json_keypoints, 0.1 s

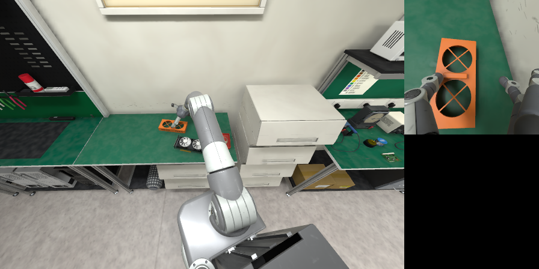R 866 11 888, 38 47 -80, 84 -53 8, 127, tips 0 -77 176, 30 125 157, 0 74 178, -30 124 157. Camera 11 127 1693, 58 -25 -77, -39 -92 0
{"arm": {"points": [821.2, -45.8, 984.0, 804.2, 49.9, 882.1, 928.4, -28.7, 894.3], "thumb": [0.0, -76.8, 175.8], "index": [30.3, 124.6, 157.0], "middle": [0.0, 73.9, 178.0], "ring": [-30.3, 124.5, 156.6]}}

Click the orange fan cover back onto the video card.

{"arm": {"points": [815.0, -39.9, 982.8, 798.4, 55.7, 880.8, 922.1, -22.7, 893.2], "thumb": [0.0, -76.6, 175.8], "index": [30.3, 125.1, 157.0], "middle": [0.0, 74.1, 177.8], "ring": [-30.3, 124.5, 156.5]}}
